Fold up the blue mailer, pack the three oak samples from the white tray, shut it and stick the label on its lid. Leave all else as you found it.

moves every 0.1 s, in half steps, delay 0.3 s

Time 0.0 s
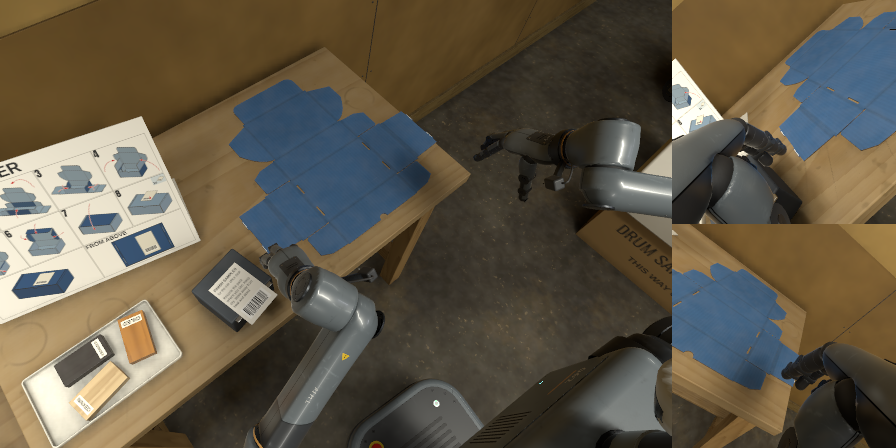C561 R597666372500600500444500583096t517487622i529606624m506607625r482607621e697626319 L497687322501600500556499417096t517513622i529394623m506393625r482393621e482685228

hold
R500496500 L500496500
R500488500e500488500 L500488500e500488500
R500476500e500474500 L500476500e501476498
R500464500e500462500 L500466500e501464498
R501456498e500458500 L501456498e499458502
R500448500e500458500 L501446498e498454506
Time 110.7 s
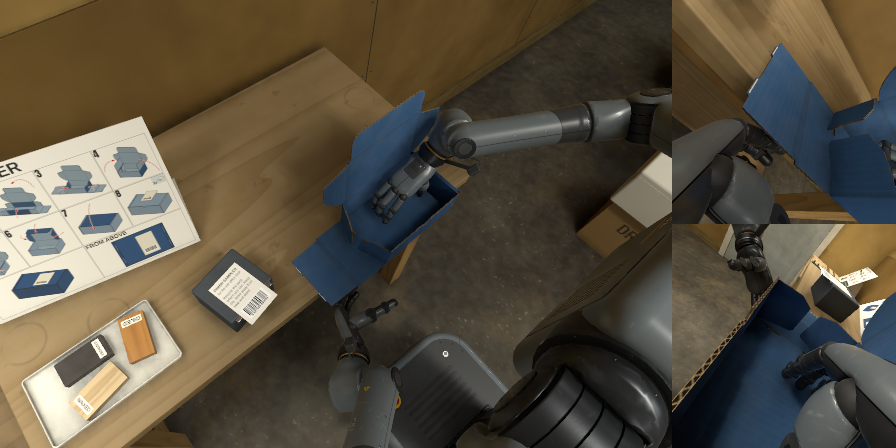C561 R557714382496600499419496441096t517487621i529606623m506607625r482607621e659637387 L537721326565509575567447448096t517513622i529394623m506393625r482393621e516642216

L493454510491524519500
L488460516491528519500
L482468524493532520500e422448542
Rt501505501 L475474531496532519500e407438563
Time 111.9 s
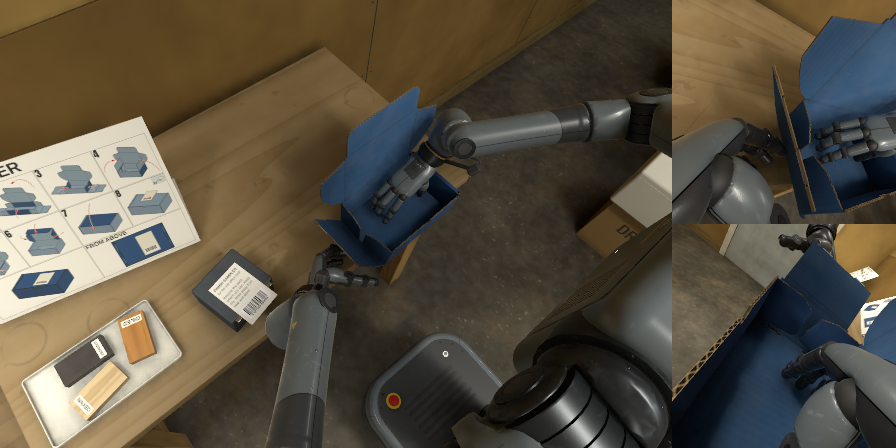C561 R557714382496600500419497441096t517487621i529606623m506607624r482607621e658637387 L525700336587538531546457422096t517513622i529396624m506393625r482393621e502630224

L503498544481474481500t500496501i500499500m500501500
L511496540483472483500t500491503i500502501m500502501
L516498532487468488500t501488503i500505501m500503500
L518498526493464490500t501498501i500498499m500502500r500503500
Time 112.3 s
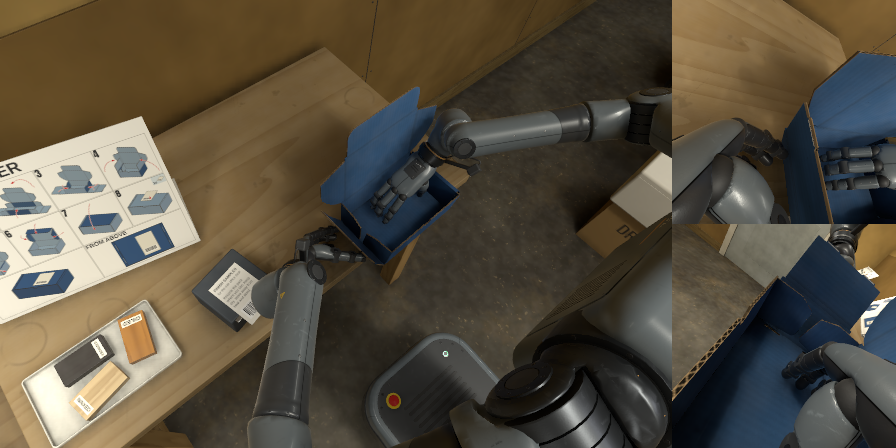C561 R557714382496600500419497441096t517487621i529606623m506607624r482607621e659637387 L520699347588533534547445431096t517513622i528400625m506394625r482394621e499631233

L522498524497462490500t501501500i500496499m500498500
L525498520500464493500t500504499m500502500
L521502518501462498500
L517504515503460502500
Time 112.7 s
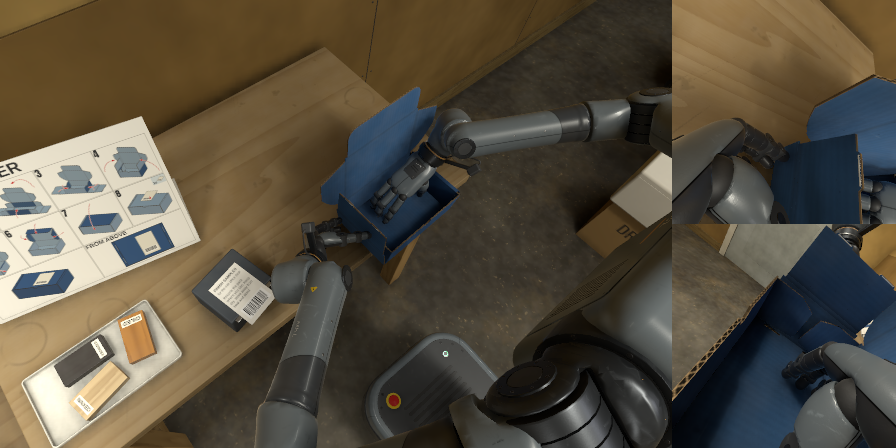C561 R557714382496600500419497441096t517487621i529606623m506607624r482607621e659637387 L523698355582528551555434448088t516504624i528403626m506397625r482397621e499632235

L513506509505460506500t501501500
L514508508505462511500t501496501i500501500m500502500r500503500
L514510508504464515500t501494501i500504500m500504500r500505500
L514512508504466518500t501496501m500504500
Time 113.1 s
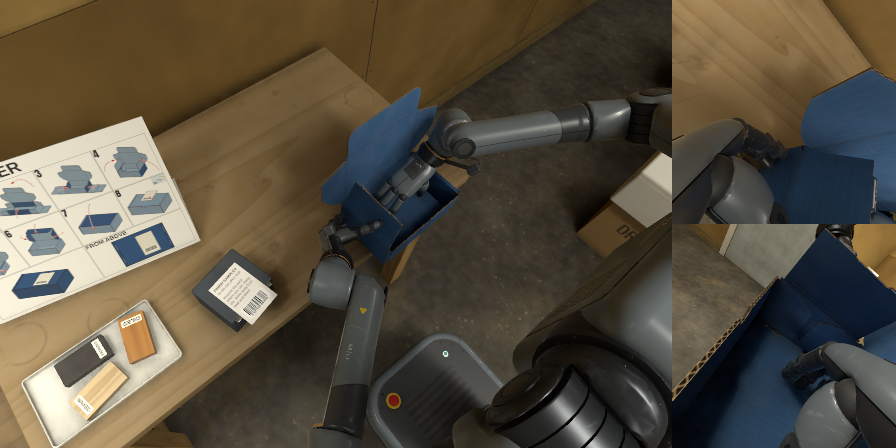C561 R557714382496600500419497441096t517487621i529606623m506607624r482607621e659637387 L528697359566526570565433463093t516509623i529399625m506399625r483399621e516650228

L514516505504472525500i500503500m500504500r500503500
L510518503503478530500
L512520501502482534500t500498500i500502500e617514519
R507514500498500499500 L510520500501484533500t499496500e597504519
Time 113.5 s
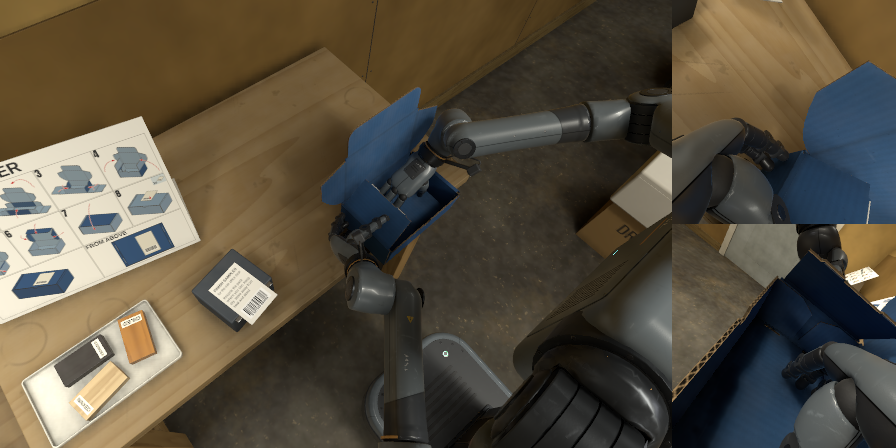C561 R557714382496600500419497441096t517487621i529606623m506607624r482607621e659637387 L530698360544528585579442479088t516507623i528403625m506402625r483403621e545665227

R519482504490504510500 L507518500499490522500t499497501i500499500e562500513
R527448507481506523500 Lt499490502i500503501m500503500e527500507
R518430513475504534500t501500501m500503500 Lt499482502i499508501m500505500
R505438514472502539500t500497500m500507499 Lt500475501i499513501m500507500
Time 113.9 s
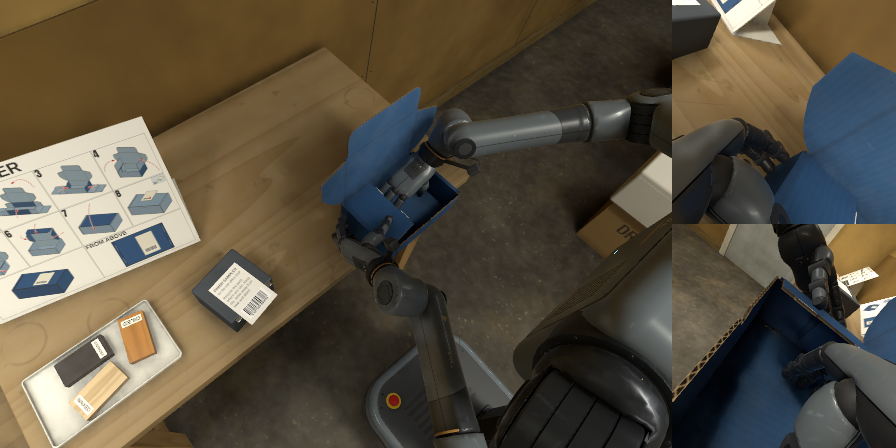C561 R557714382496600500419497441096t517488621i529606623m506606625r482607621e659637387 L532701360525534591592462488084t518506624i528405625m506404625r483404621e568669230

R491452516468500544500t500496499m500507498
R483464517471498543500 Lt499494499i500504499r501507500
R487478511480498527500t500498500m500502499 Lt498506499i500499499r501509500
R495490504492500511500 L500504500t498508499r501508500
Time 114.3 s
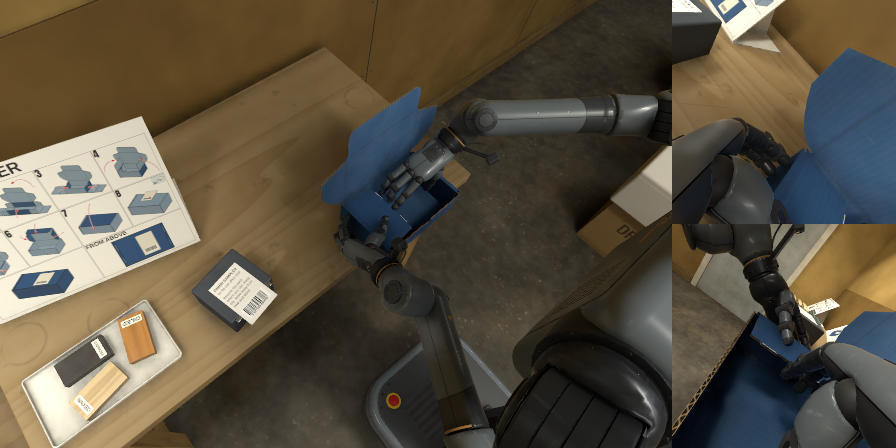C561 R560702384474595484421470446096t517490622i529606623m506603626r482607621e670635385 L533702361523535591593465490065t519491626i527411626m506409625r483404621e571669231

Lt498508499i500496500m500497500r500501500
Lt498507499i501494500m500494500r499492500
Lt498512498i501493499m500493499r499491500
Lt497511498
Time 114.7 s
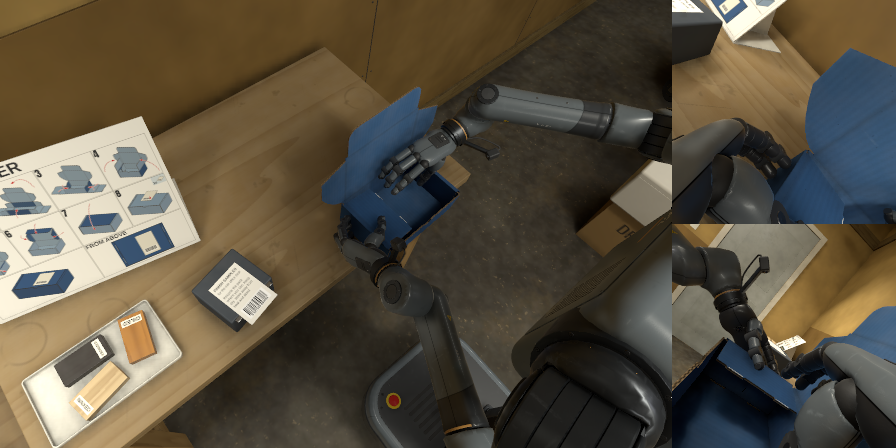C561 R557697386456585471430447452096t517487622i529606623m506607624r482607621e670642380 L533702361523535591593465490061t519490625i527413625m506412625r484413621e571669231

Lt497510499m500498500
Lt497506499
L500500500
Lt498500500
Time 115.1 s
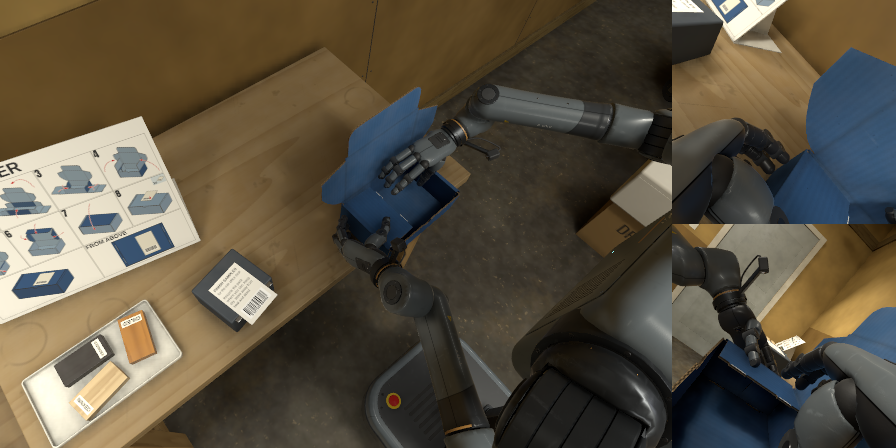C561 R557697386456585471430447452096t517487622i529606623m506607624r482607621e670642380 L533702361523535591593465490079t518502623i528406625m506405624r483405621e571669231

Lt498498500
R502502501 L501500498500500500500
R500502503498500499500 L501498498t498497500e491500496
R502502501 Lt499497500
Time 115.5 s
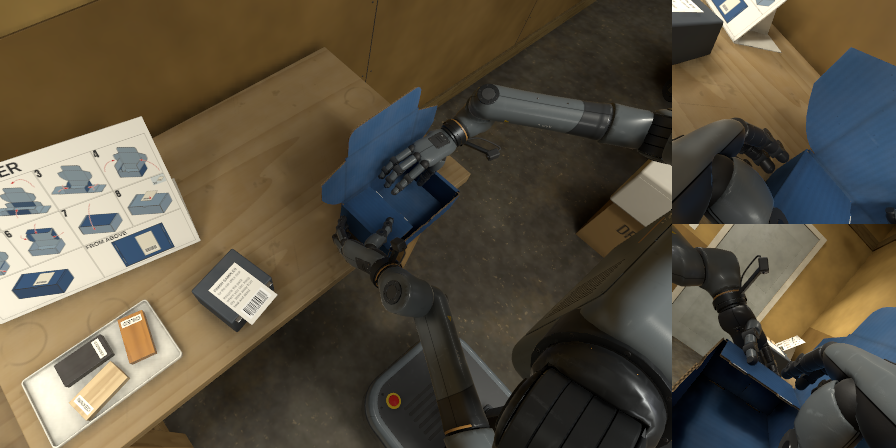C561 R557697386456585471430447452096t517487622i529606623m506607624r482607621e670642380 L533702361523535591593465490085t517507623i528405625m506404625r483404621e571669231

R500500500 Lt498497500
Lt499497501
Lt499496501
Lt499496501
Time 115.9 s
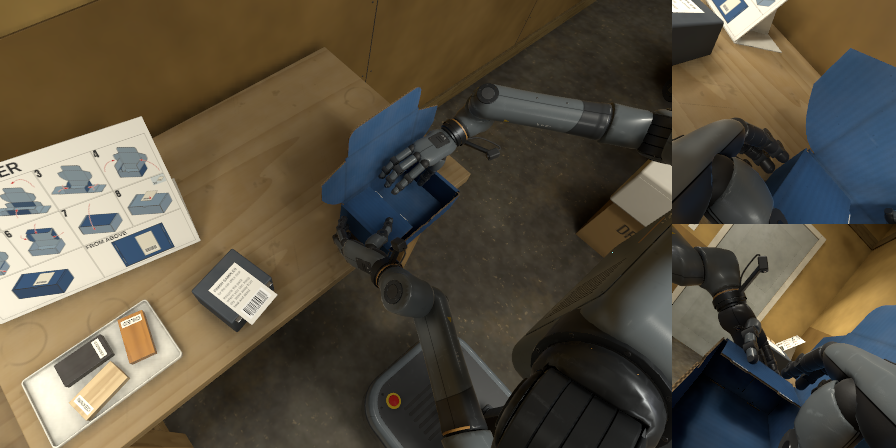C561 R557697386456585470430447452096t517487622i529606623m506607624r482607621e670642380 L533702360523535591593465490083t517505623i528405625m506404625r483404621e570669230

hold
R499502502 L498502499
Lt499496500
hold
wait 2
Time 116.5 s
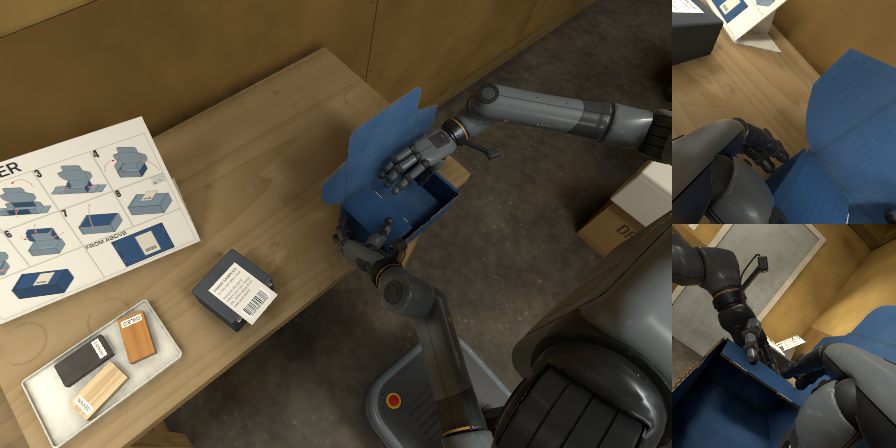C561 R557697386456585470430447452096t517487622i529606623m506607624r482607621e669642380 L533702360523535591593465490081t517503624i528405625m506404625r483404621e570668230

Lt499498501
hold
hold
R501498498
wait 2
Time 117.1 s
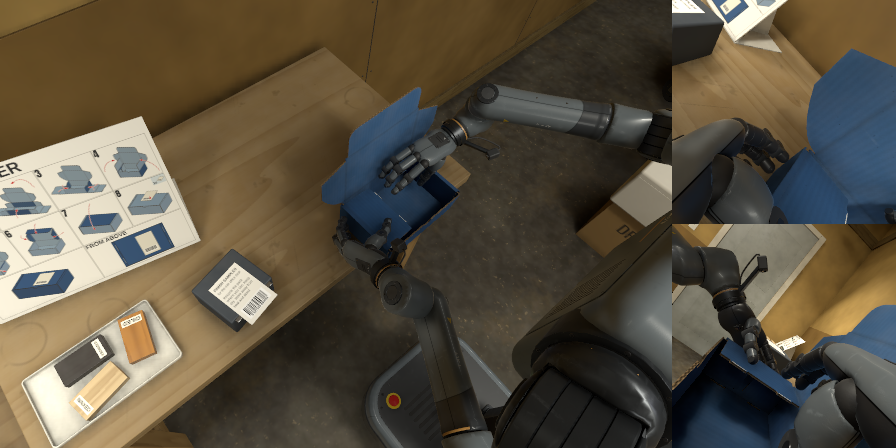C561 R557697386456585470430447452096t517487622i529606623m506607624r482607621e669642380 L533702360523535591593465490081t517502624i528405625m506404625r483404621e570668230

hold
L499500502
hold
Lt500498500
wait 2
Lt499499499
hold
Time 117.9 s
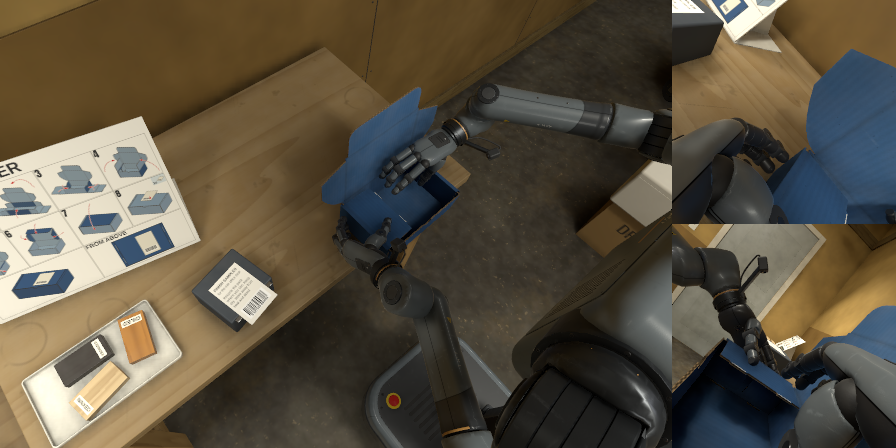C561 R557697386456585470430447452096t517487622i529606623m506607624r482607621e670642380 L533702360523535591593465490080t517502624i528405625m506404625r483404621e570668230

hold
Lt499499500
hold
Lt499499501
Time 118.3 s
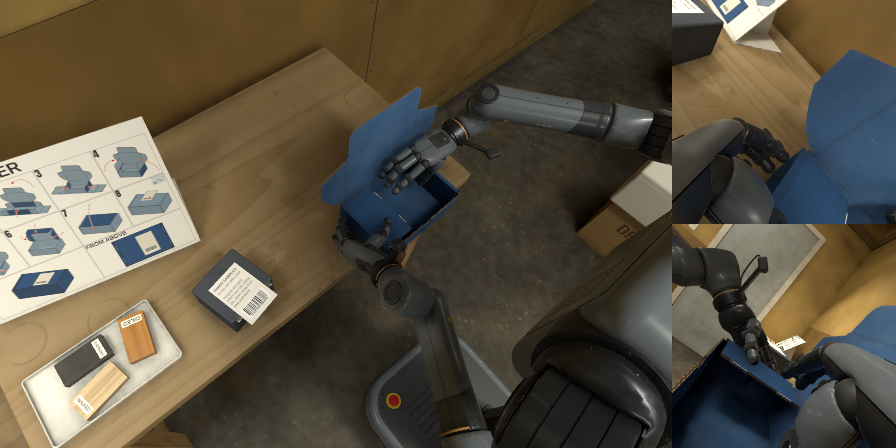C561 R557697386456585470430447452096t517487622i529606623m506607624r482607621e670642380 L533702360523535591593465490080t517502623i528405625m506404625r483404621e570668230

hold
hold
Lt499499500
hold
hold
hold
hold
hold
hold
Lt499500500
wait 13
R476512478493498510500 Lt499499501
R453524459487494518500
R455532460487494518500
R470532473491496513500 Lt499499500
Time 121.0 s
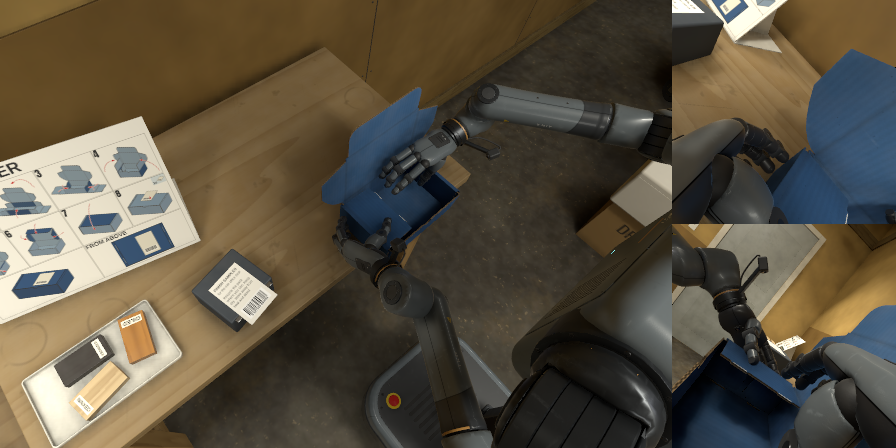C561 R557697386456585470430447452096t517487622i529606623m506607624r482607621e670642380 L533702360523535591593465490081t517502623i528405625m506404625r483404621e570669230

R486538485495500506500
R496538495500502500500 L500500500501500498500t499500499i500502500m500502500r500502500
R498532496507502490500 L498500499499506492500t500497499
R495534494511502481500e501486516 L496502499496510485500t500495501i500505501m500502500r500504500
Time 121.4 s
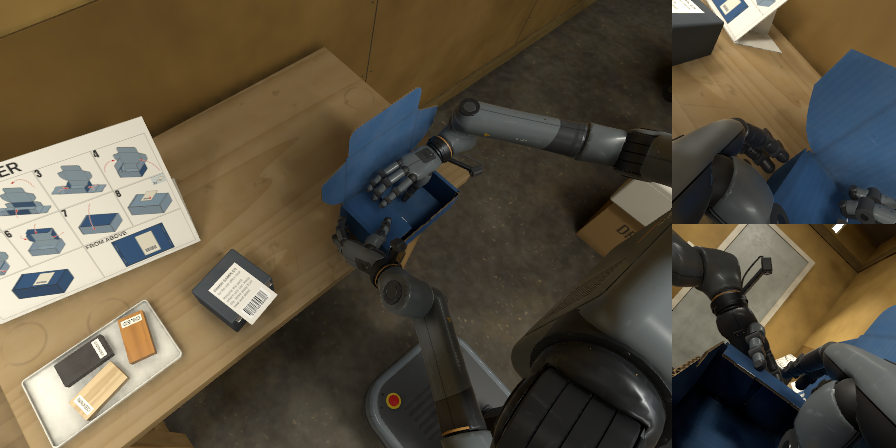C561 R549703378448576461439435455096t517487622i529606623m506607624r482607621e661651375 L532702360523535591593465490081t517503624i528405625m506404625r483404621e570669230

R489534492514502478500t500495498e499480522 L491502499497512480500t501482501i499512501m500506500
R490536493515502476500t501493498 L491500499495514479500m500506500r501507500
R493536492514502478500t500493498m500499501 L496500499494514478500t500494500i500506500m500503500
R495536494514500478500t500492497 L494500501494514478500t500503499i500504499m500503500r501508500
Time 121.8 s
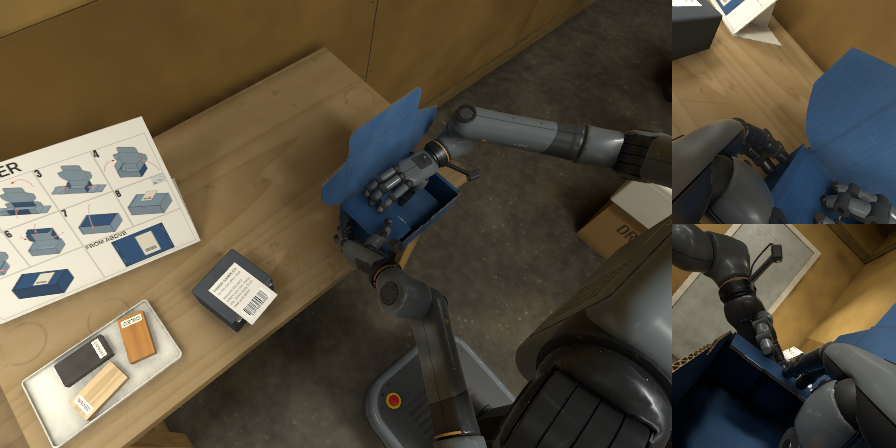C561 R548706378453581466434442453096t516492623i529607623m506607624r482607621e660650377 L533701359528534590591460487076t517499624i528407625m506406625r483407621e563668229

R496536495514500478500t500491497 L493500500495514479500t499503499i500505499m500503499r501507500
R496536495514500478500t501490496 L492500501495514479500t500500499i500505500m500504500r500502500
R495536494515500479500t501489496 L492500501494514478500t500495499i500505500m500505500
R495534494513500482500t500489496 L492498501494514478500t500493499i499507500m500506500r500501500
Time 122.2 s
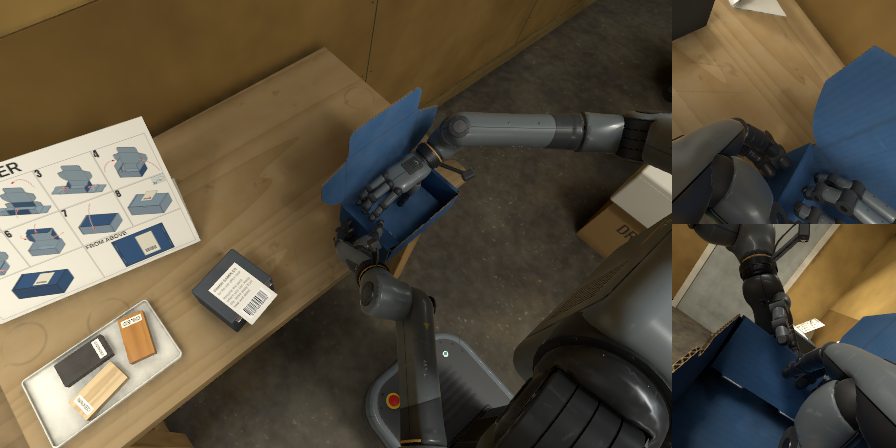C561 R546708376468592478425461447096t517492623i529606623m506607624r482607621e658643383 L532701358541531586581445481058t517488625i527415625m506412625r484414621e546665225

R498528493508500489500t500490496 L494498501494514478500t500492500i499507500m500506500
Ri501507498 L496500499494512478500t500503500i500501500m500503500
R500520493t499494497i501509497m500504499 L499500502496508485500e452470507
Rt499495498i501511496m500505499
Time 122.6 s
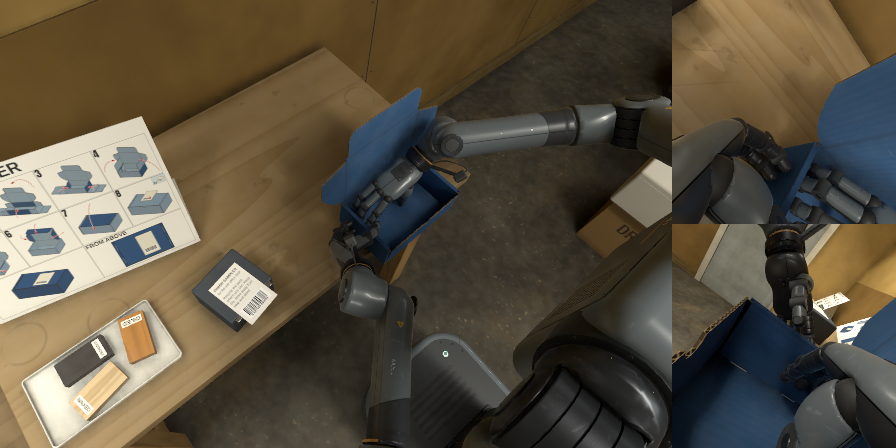C561 R545712376483598489420480444096t518487622i528600625m506605625r482607621e653639386 L530701357554527580570433476051t517485623i527418625m506416624r484417621e530659225

R500518493498500499500t499496499i501512496m500506499
Ri501514495m500506499
Rt500498499i502515494m500507499 L502500504
R499518492i502516494m500507499 Lm500502500
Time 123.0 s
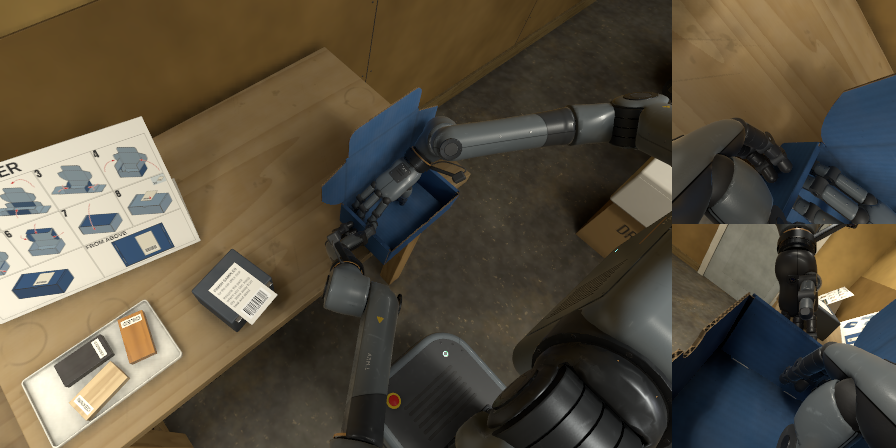C561 R545712376485598490419482444096t517484621i528599626m506604625r482607621e652639387 L530700357560523576561425474051t517487623i527419625m506418624r484419621e520653226

R492518484t500499500i502517493m500508499 L505502504500502497500
R483514475i502517493 L505502504500504497500m500503500
R478512472495500504500t499500500i502519492 L508502506500506497500i500501500
R477508471492498507500t500501500i502520491m500509498 L511502508501506496500
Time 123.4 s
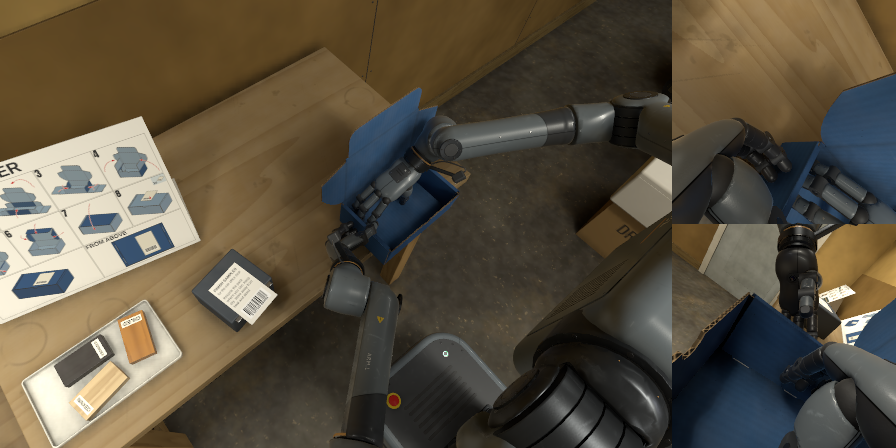C561 R545712376486599491419483444096t517484620i528600625m506605625r482607621e652639387 L530700357560523576561425474052t517487623i527419625m506418624r484419621e520653226

R479506475493498510500t501505502i502520491m500509498 L516500509501506496500m500504500
R484502481493500510500t502511505i502514493 L516500509501508496500
R487500481492500511500t502513506i502515492 L519500511m500504501
R484500481491498513500t502516506m500509497e498510493 L521500513502508497500i500502501
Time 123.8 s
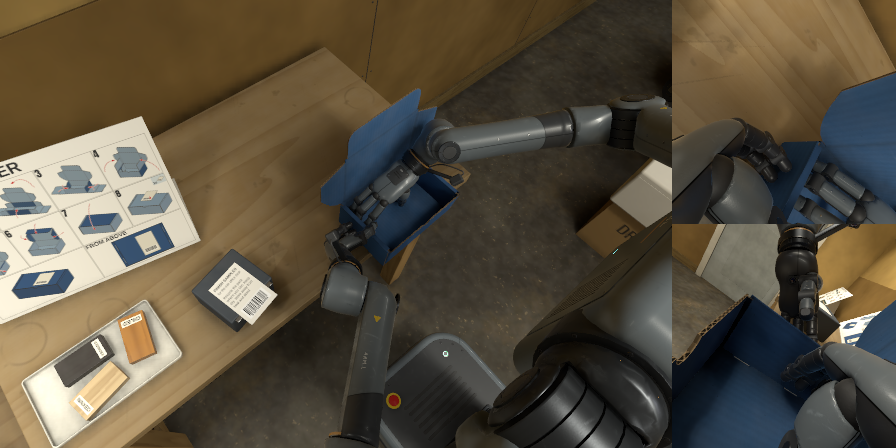C561 R543712374484598489419480444096t515477617i529607623m506607625r482607621e651640386 L529700356562524575560425474052t517487623i527419624m506418624r484419621e518651226

Rt503519508i502517491m500510497
Rt503523509i502518491
R485502479490500510500t502524508m500511497 Li500503500m500506500
Rt502525508i502518490 Li500504500
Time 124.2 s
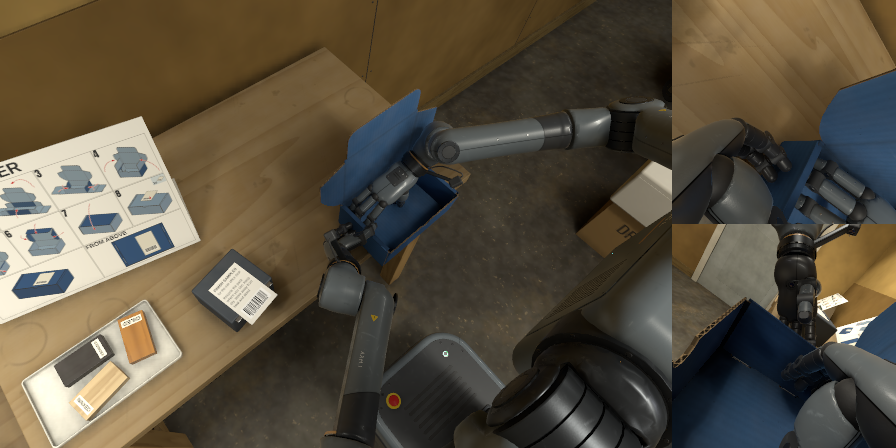C561 R542712373480597487420477444096t516474616i529604624m506604626r482607621e651641386 L529700356563525574560425473053t517487623i527418624m506417625r484419621e517650226

Rt503526508m500511496
Rt503522507m500511496
R487506481492498507500t502516505i502519490 L522502514505508496500i500504500
R487508481495498504500t502510504m500512497 L519504511509512504500m500506499
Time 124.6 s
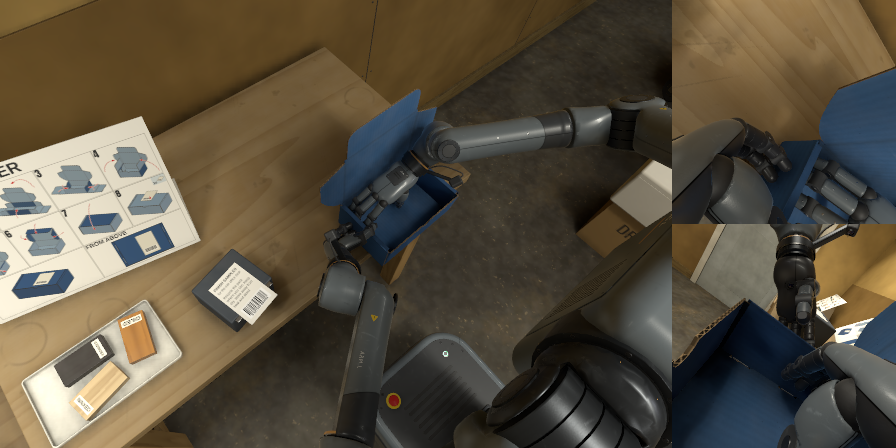C561 R542712373480597487420476445096t516481619i529605624m506605625r482607621e652640386 L529700356563525573561425473053t517487623i527418625m506418625r484419621e517650226

R487510481497500500500t502507503m500511497 L517508510515514513500i500505500
R489514482498500499500t501505502i502518490m500511497 L517510507517516520500
R489516482501500496500t501503501i502518490 L514510508517516520500m500501500
R489520482502498494500t501502500 L511514508517516520500m500498501
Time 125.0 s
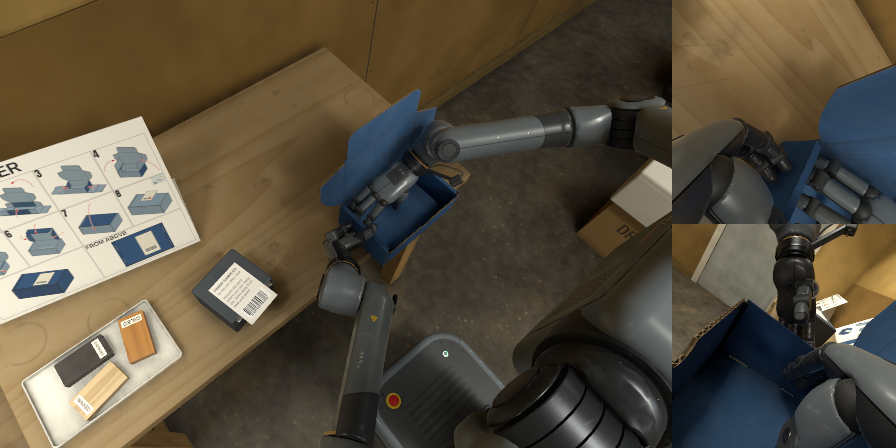C561 R542712373481597487420477444096t517489622i529606624m506607625r482607621e651640386 L529700356564526573562428471052t517487623i527418624m506419625r484419621e517650226

R489522482502498494500 L510516510516514522500i499506501m500496501
R491522481502498494500t501500500i502516491m500509497 L512518511518510523500t499500500i499506501
R491524481503498492500 L513518512517508520500
Rt501498500i502515492 L513516512511506513500t493496500
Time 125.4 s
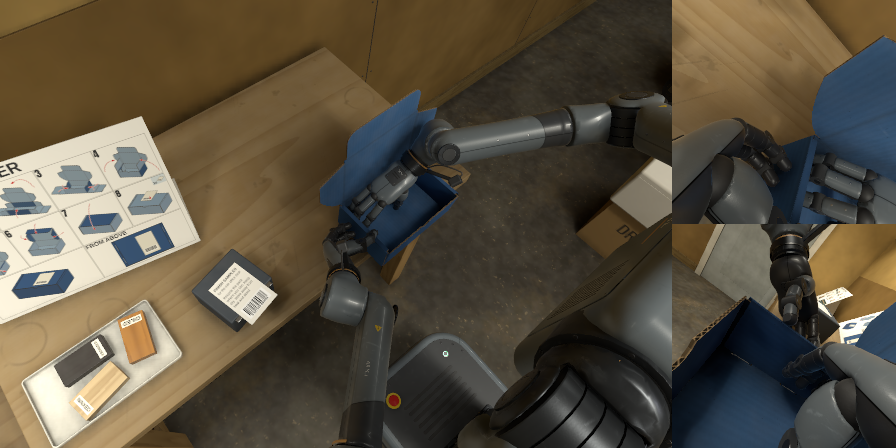C561 R542712374485598491419482444096t517490623i529608623m506608624r482607621e650639387 L529702355564529571571443459051t518488623i527418624m506423624r484419621e521652224

Rt500497499m500509497 Lt492496500
Rt501496499i502515492 Lt490495500
R492520484t501495498i502515492 Lt489493500m500499500
Rt501495498i502514492 Lt487493500i500503500
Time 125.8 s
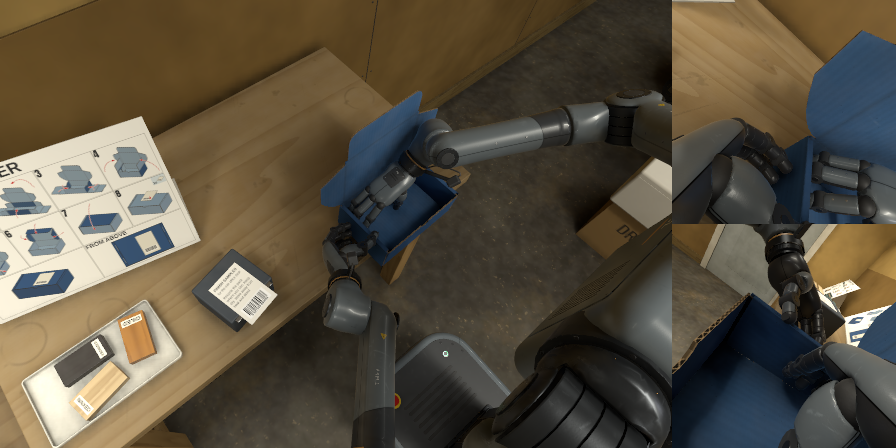C561 R542712374488599493418487444096t517491623i529608623m506607624r482607621e649638387 L529704355562531572577458452055t526491623i527420625m506420625r484419621e528656223

Rt500495498 Lt486492500
Rm500511498 Lt483494500i500502500
Lt490494500m500501500
Ri502514493 Lt492490499i500505499m500503499
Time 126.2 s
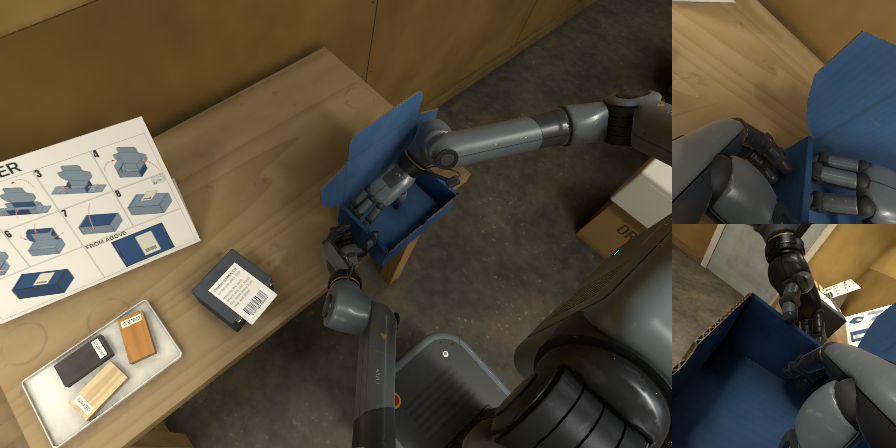C561 R542712373489599494418487444096t517489622i529607623m506606624r482607621e648638387 L529704355562531572577458452055t526491624i527420625m506419625r484419621e528656223

Rt501499500m500511497 Lt494485498i499508499m500504499
Rt501501501i501513493 Lt494481498i499510499m500504499
Rt501502501 Lt493484499i499509500
Rt501502501 Lt493487499i499508500m500499500
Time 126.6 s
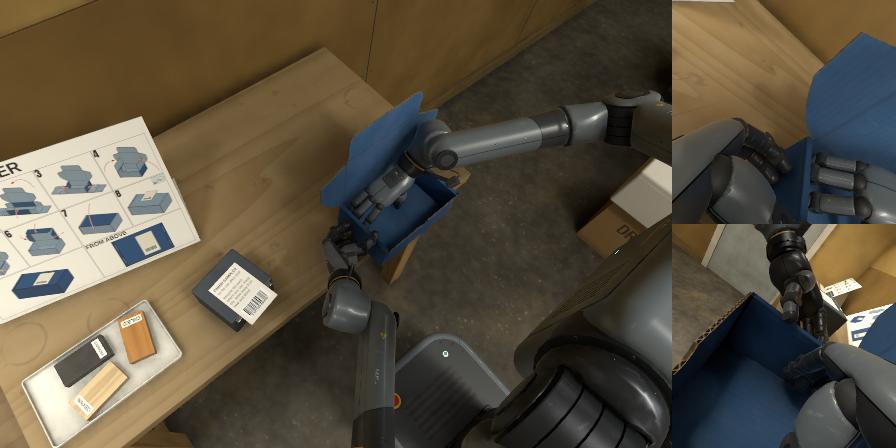C561 R542713373489599494418487444096t517486621i529607623m506607625r482607621e648638387 L529704355562531572577458452055t524491624i527419625m506420625r484419621e527656223

Rt501503500i501512493m500511496 Lt492491499i500506500
Rt501503500 Lt492494500i500505500m500498501
Rt501503501 Lt492495500i500504500m500498501
Rt502505502 L512514511
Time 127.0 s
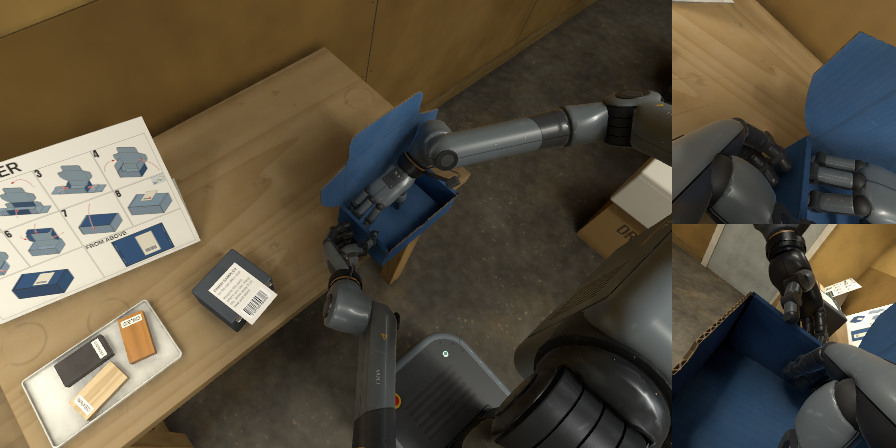C561 R542713373489599494418487444096t517487622i529607623m506607625r482607621e648638387 L529704355562531572577458452052t525489624i527418624m506423624r484419621e528656223

Rt502506502i501512494
Rt502506502 Lt492492499i500504500
Rt502507502i501511494
Lt492492500
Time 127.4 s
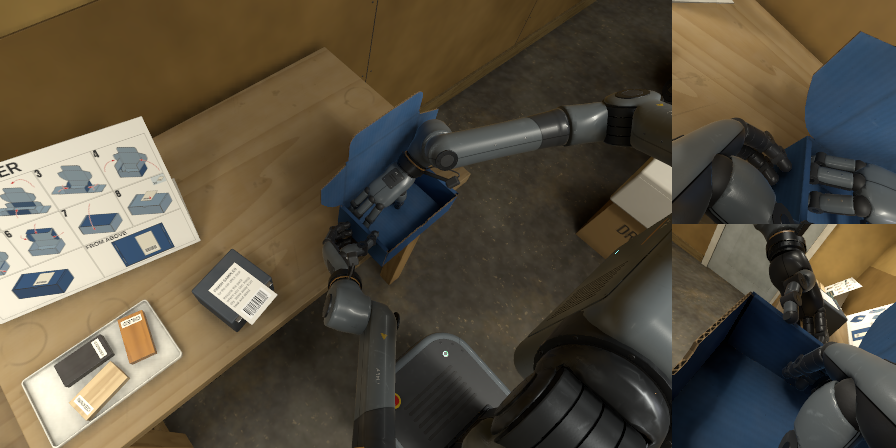C561 R542713373489599494418488444096t517487621i529607623m506607625r482607621e648638387 L529704355562531572577458452054t525491624i527418624m506421625r484419621e528656223

Rt502508502
Ri501510495 Lt492493500
hold
Rt502509502
hold
Ri501509495
Rt502508502m500510497
Rt501506501i501508496
Rt501505501m500509497
hold
Rt501505501i501507497
hold
Ri501507497
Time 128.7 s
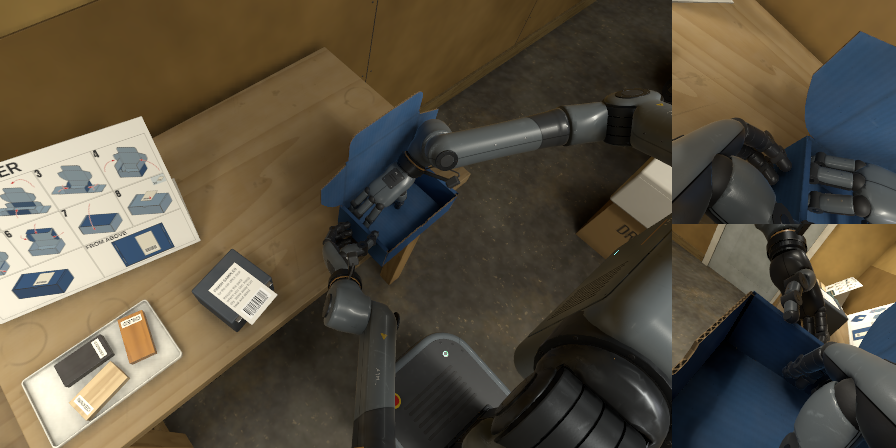C561 R542713374490599494418488444096t517487621i529608623m506607624r482607621e648638388 L529704355562531572577458452054t525490624i527418624m506421625r484419621e528656223

Ri501506497
hold
Ri501505498
hold
Ri500504498
hold
Ri500504498
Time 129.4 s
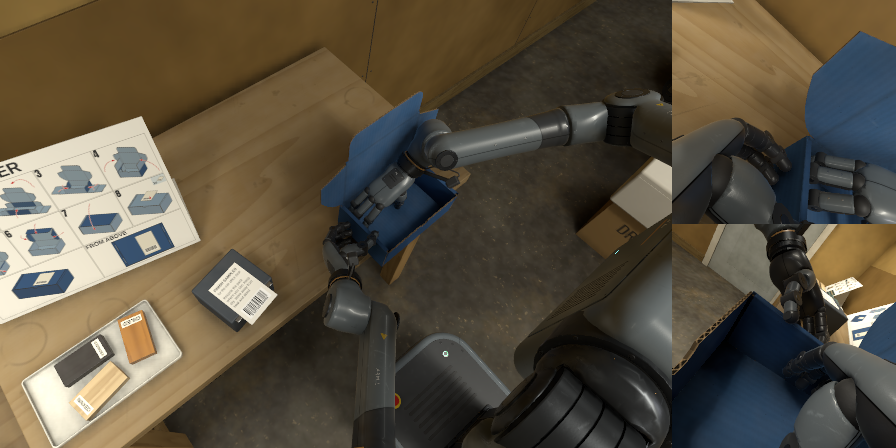C561 R542713374490599494418488444096t517487621i529608622m506607624r482607621e648638388 L529704355562531572577458452054t525490624i527418624m506421625r484419621e528656223

Ri500503499
Ri500501500
Ri500499500m500509498
Ri500498500
Ri500497501m500510498
Ri500499501m500511497
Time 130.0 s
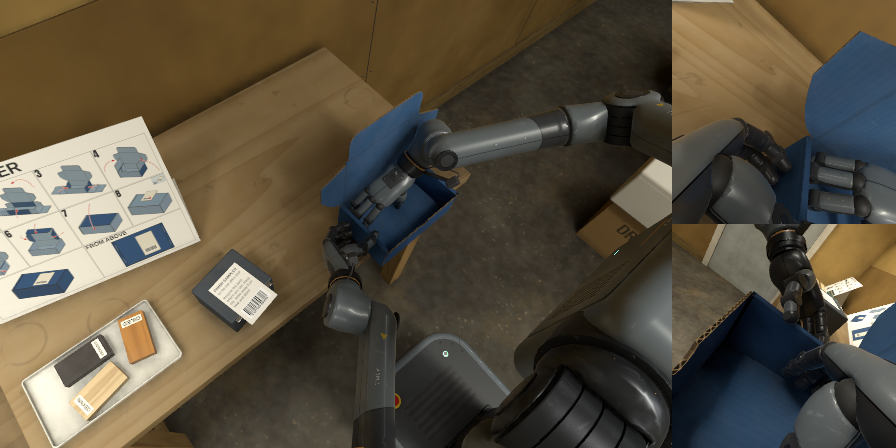C561 R542713373490599494418488444096t517487621i529608622m506607624r482607621e648638387 L529704355562531572577458452054t525490624i527418624m506421625r484419621e528656223

Rm500512497
hold
Rm500513496
hold
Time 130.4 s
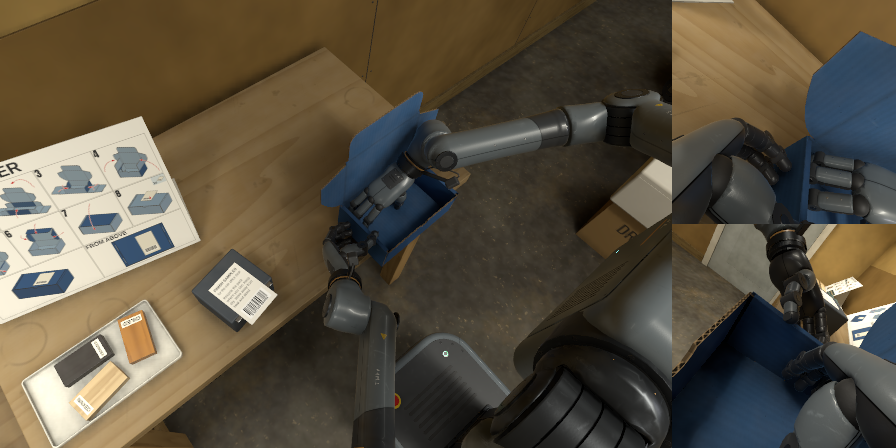C561 R542713373490599494418488444096t517487621i529606623m506605625r482607621e648638387 L529704355562531572577458452054t525490624i527418624m506421625r484419621e528656223

hold
R497514490t502505501m500514496 L508504506
R502510494 L502488501
R507508498m500514495 L497476498
R512504501t502509502i500497501m500506496r500495500 L493470492
R516490502496504502500i499495501m500502497r501494500 L483468475i500502500
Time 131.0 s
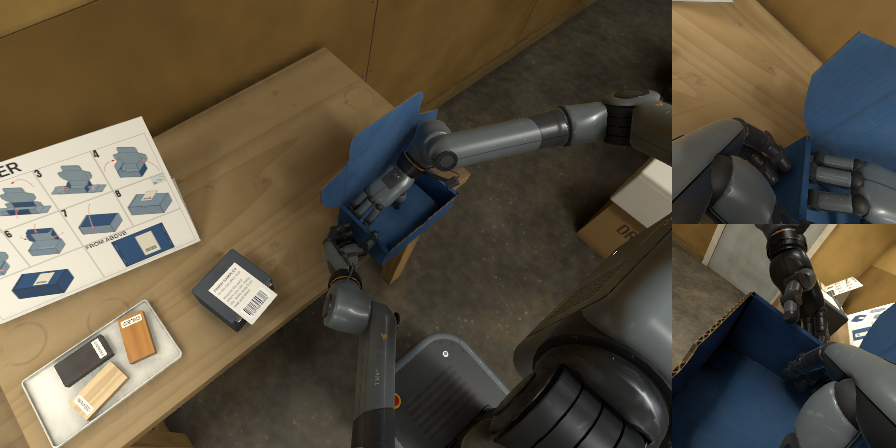C561 R542713373490599494418489444096t517488621i529606623m506606625r482607621e648638388 L529703355562531572577458452053t524489624i527417624m506421625r484419621e527656223

R519474504496512502500t501506502m500501499r500499500 L475472457t499503500i500498500m500498500
R520470507499526502500t499503501i499494500m500491502r500497500 L480480463
R518482503500528500500t498501500m500489503r500495500 L493492482
Ri500497500m500490502r500496500 Lt500502500
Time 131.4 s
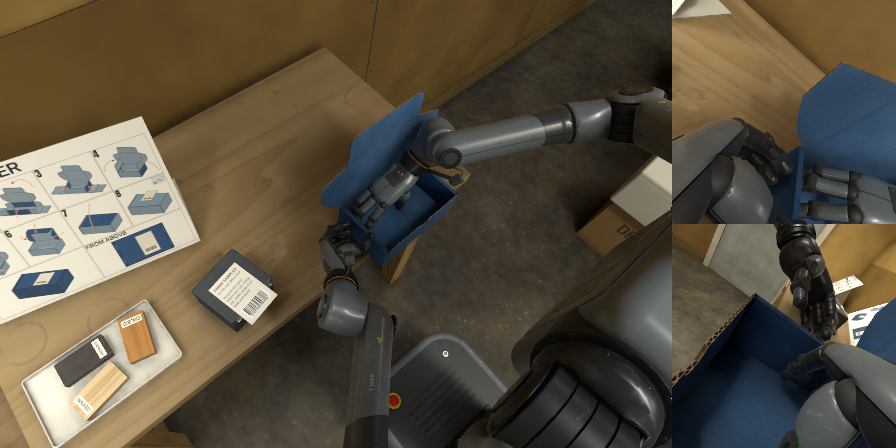C561 R545711374491599493417489445095t518496623i529602624m506612622r482602621e650637388 L526697351563531571576459451046t517484623i526422624m506420625r484419621e524652219

Rm500493501r500497500
R497502500500500500500m500499500
Rt500499500m500496500
hold
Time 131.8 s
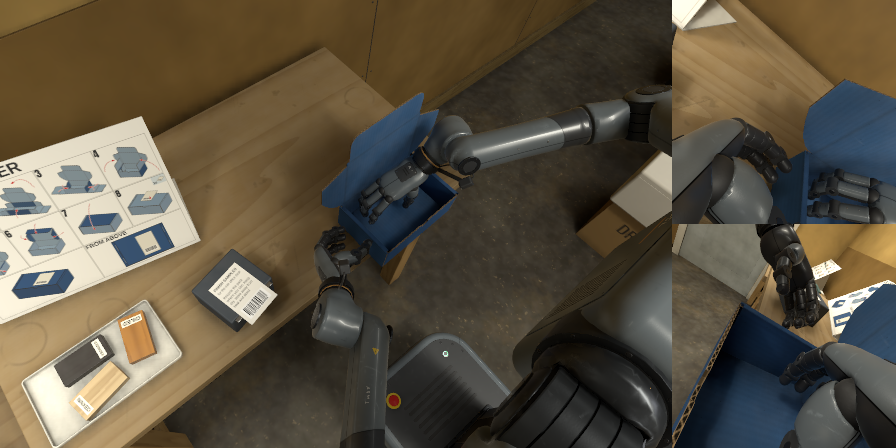C561 R547708375490599495410488457085t517498624i528597624m506601624r483599621e658636388 L524695347563531571576459450051t517487623i527420624m506419625r484419621e522647215

hold
R504498501500510500500
R509496501501522498500 L500500500
R516496502502536497500
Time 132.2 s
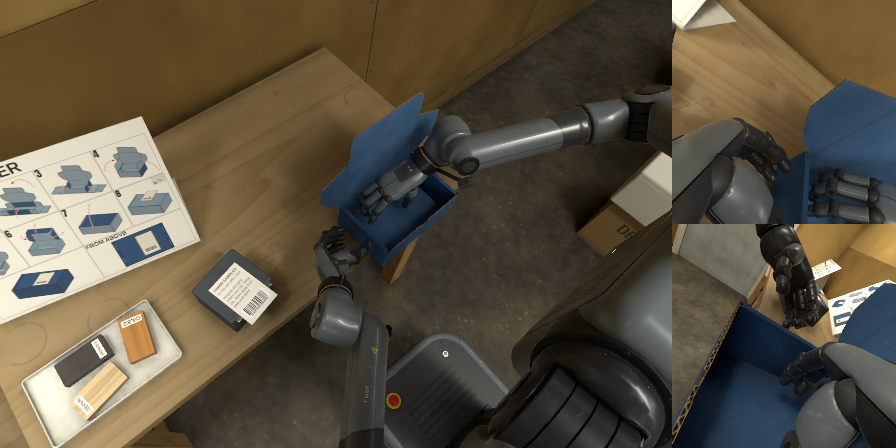C561 R547708375490599495410489457084t516497624i528596624m506597624r483597621e657636388 L524695347563531571576459450052t517488623i527420624m506419625r484419621e522647215

R520494500502548494500
R520494497502554494500
R515496496501554496500
R509498494501556496500 L500500500
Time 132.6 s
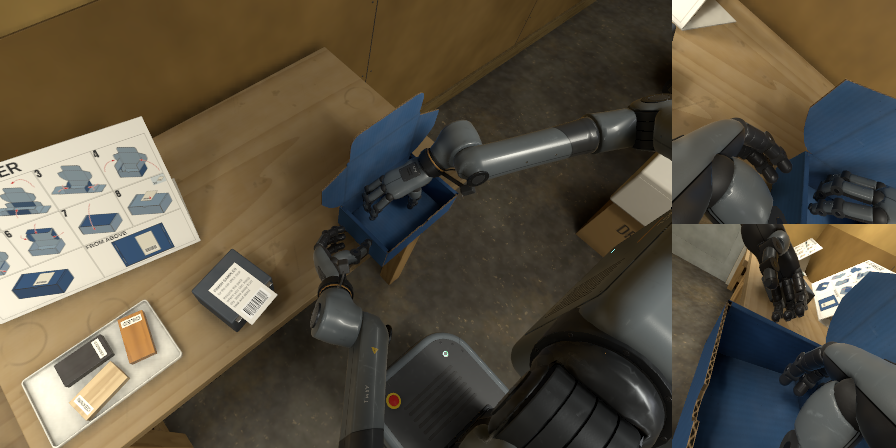C561 R549707375491600497403491476083t516497624i528596624m506597624r483597621e662639385 L524695347563531571576459450052t517488623i527420624m506419625r484419621e522647215

R506498492501556496500
R501498491500556497500
R499498492498556496500
R496500495499556494500
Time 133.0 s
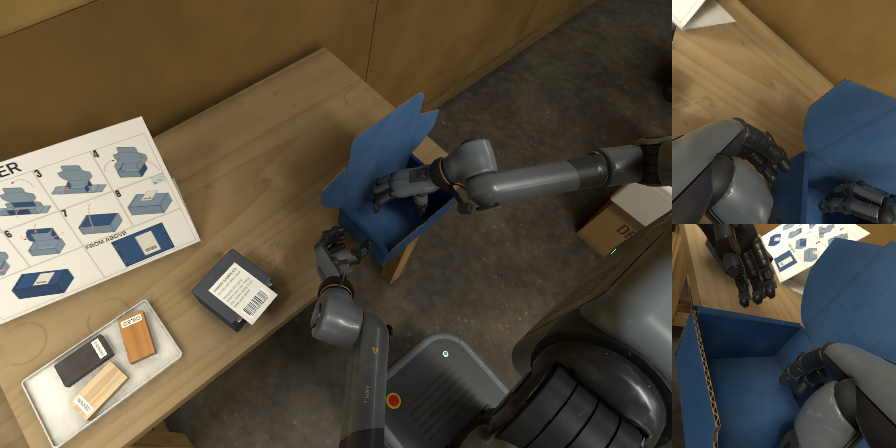C561 R552706374494600500402494517083t517497624i528596624m506597624r483597621e668650373 L524695347563531571576459450052t517488623i527420624m506419625r484419621e522647215

R494500495499556494500
R491500499499554494500
R489500502498550496500
R482500511500538497500
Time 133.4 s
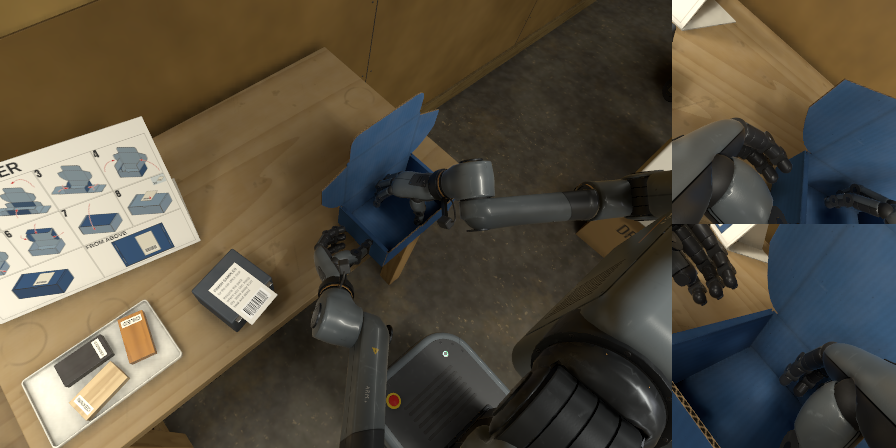C561 R552705373497600500417497555083t517497624i528596624m506597624r483597621e665661360 L524695347563531571576459450052t517488623i527420624m506419625r484419621e522647215

R474500523500526497500
R466500537
R464500543501504498500
R463500545
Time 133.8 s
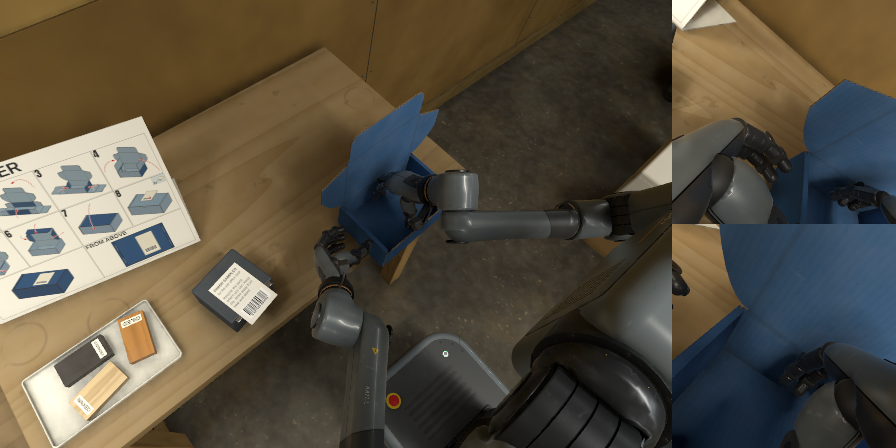C561 R549705375499600500439500579083t517497624i528596624m506597624r483597621e656667351 L524695347563531571576459450052t517488623i527420624m506419625r484419621e522647215

R463500540e464488526
R478498526
R493498510
hold
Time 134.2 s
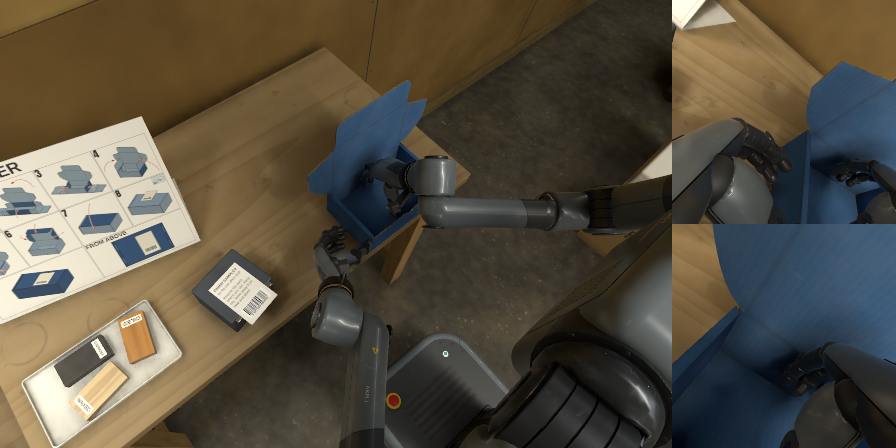C561 R541705384500600500442500582083t517497624i528596624m506596624r483597621e646667354 L524695347563531571576459450052t517488623i527420624m506419625r484419621e522647215

hold
hold
hold
L501498498
